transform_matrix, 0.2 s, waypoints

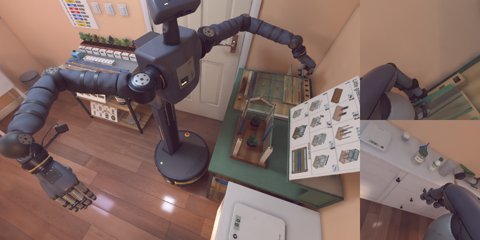R 161 -620 358, 0 0 -100, 100 0 0, 96, tips 15 -12 123, 21 106 124, 4 106 125, -13 107 122, -28 104 102. L 556 586 193, 8 -5 -100, -97 -25 -7, 0, tips 15 -39 124, 24 -52 126, 6 -53 125, -10 -41 57, -21 -40 52. Base. Camera 555 -517 913, -44 44 -79, 77 63 -8
right matrix: -0.002 1.000 -0.002 0.161 1.000 0.002 -0.001 -0.620 -0.001 -0.002 -1.000 0.358; gripper: 0.096; thumb: 0.015 -0.012 0.123; index: 0.021 0.106 0.124; middle: 0.004 0.106 0.125; ring: -0.013 0.107 0.122; little: -0.028 0.104 0.102
left matrix: 0.246 -0.966 0.083 0.556 -0.967 -0.250 -0.051 0.586 0.070 -0.068 -0.995 0.193; gripper: 0.000; thumb: 0.015 -0.039 0.124; index: 0.024 -0.052 0.126; middle: 0.006 -0.053 0.125; ring: -0.010 -0.041 0.057; little: -0.021 -0.040 0.052
base: 0.000 0.000 0.000

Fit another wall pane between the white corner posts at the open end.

right matrix: -0.002 1.000 -0.002 0.160 1.000 0.002 0.000 -0.620 0.000 -0.002 -1.000 0.358
left matrix: 0.160 -0.984 0.078 0.555 -0.985 -0.165 -0.058 0.573 0.070 -0.068 -0.995 0.244; thumb: 0.017 -0.057 0.117; index: 0.022 -0.042 0.122; middle: 0.005 -0.044 0.120; little: -0.021 -0.041 0.051
